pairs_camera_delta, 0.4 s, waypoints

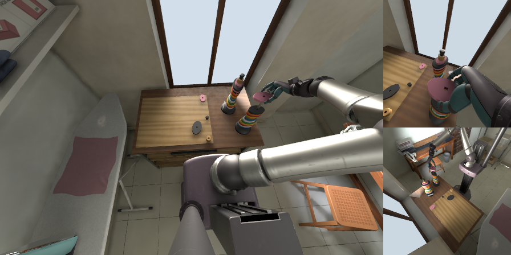R 401 -171 704, -42 43 80, -2 -89 46, 41, tips 15 10 124, 15 87 126, 7 45 63, -10 42 56, -22 42 51. Base. Camera 1712, 0 -46 -89

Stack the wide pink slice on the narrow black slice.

position x=+12 y=+6 z=+2 rotation rx=-0.1 ry=-1.0 rz=-2.1 grip=-15 thumb thumb_x=+1 thumb_y=+19 thumb_z=-2 index index_x=+1 index_y=-19 index_z=-1 middle middle_x=+0 middle_y=+0 middle_z=+0 ring ring_x=+0 ring_y=+0 ring_z=+0 little little_x=+0 little_y=+0 little_z=+0 | base forward=+0 left=+0 turn_left=+0.0
